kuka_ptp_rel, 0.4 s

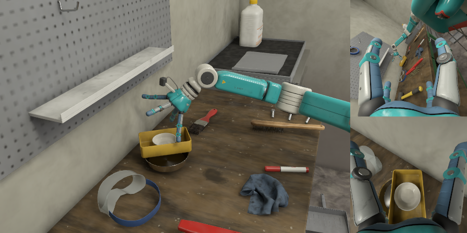R joints 12 82 13 70 -97 59 -56, 498 -734 151, 75 -13 -65, -57 -62 -54, 126, tips 0 -100 105, 97 0 107, 0 97 107, -97 0 107. L joints 49 22 -1 94 -59 94 -147, 407 93 251, -41 -91 -7, -88 42 -24, 126, tips 0 73 123, 73 0 123, 0 -73 123, -73 0 123. Torso joints 404. Camera 738 169 658, -28 -84 -47, -94 34 -4

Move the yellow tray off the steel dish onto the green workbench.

R: PTP_REL {A1 4.53, A2 -3.11, A3 -5.22, A4 -3.34, A5 -1.77, A6 -2.01, A7 -1.57}
R: SET_thumb({thumb_x 0.0, thumb_y 4.8, thumb_z 2.5})
R: SET_index({index_x -3.2, index_y 0.0, index_z 2.3})
R: SET_middle({middle_x 0.0, middle_y -3.2, middle_z 2.3})
R: SET_ring({ring_x 3.2, ring_y 0.0, ring_z 2.3})
